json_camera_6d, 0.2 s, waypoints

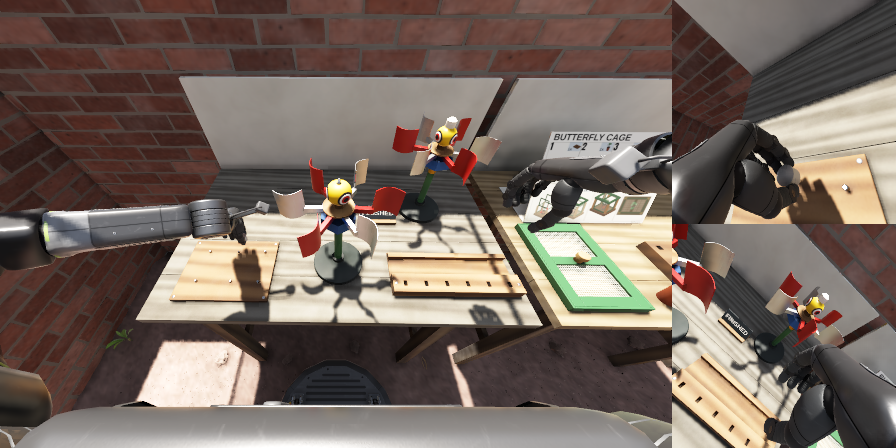R 336 -20 403, 0 65 76, -16 -75 64, 46, tips 15 16 124, 20 77 125, 4 77 125, -13 78 122, -28 80 109. L -277 37 660, 0 64 77, 39 71 -59, 18, tips 15 -29 124, 22 -62 126, 4 -61 125, -12 -55 122, -28 -57 109. Base. Head 0 50. Camera 617, 0 -64 -77
{"right": {"position": [0.336, -0.020, 0.403], "rotation": [-0.988, 0.121, -0.098, -0.155, -0.753, 0.640], "gripper": 0.046, "thumb": [0.015, 0.016, 0.124], "index": [0.020, 0.077, 0.125], "middle": [0.004, 0.077, 0.125], "ring": [-0.013, 0.078, 0.122], "little": [-0.028, 0.080, 0.109]}, "left": {"position": [-0.277, 0.037, 0.660], "rotation": [0.923, -0.295, 0.249, 0.386, 0.710, -0.589], "gripper": 0.018, "thumb": [0.015, -0.029, 0.124], "index": [0.022, -0.062, 0.126], "middle": [0.004, -0.061, 0.125], "ring": [-0.012, -0.055, 0.122], "little": [-0.028, -0.057, 0.109]}, "base": [0.000, 0.000, 0.000], "head": [0.000, 0.871]}

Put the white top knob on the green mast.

{"right": {"position": [0.336, -0.020, 0.402], "rotation": [-0.988, 0.120, -0.099, -0.155, -0.753, 0.639], "gripper": 0.045, "thumb": [0.015, 0.016, 0.124], "index": [0.020, 0.077, 0.125], "middle": [0.004, 0.077, 0.125], "ring": [-0.012, 0.077, 0.122], "little": [-0.029, 0.079, 0.109]}, "left": {"position": [-0.260, -0.005, 0.607], "rotation": [0.786, -0.471, 0.400, 0.618, 0.604, -0.503], "gripper": 0.003, "thumb": [0.017, -0.049, 0.118], "index": [0.020, -0.048, 0.121], "middle": [0.004, -0.056, 0.123], "ring": [-0.012, -0.055, 0.121], "little": [-0.028, -0.057, 0.109]}, "base": [0.000, 0.000, 0.000], "head": [0.000, 0.870]}
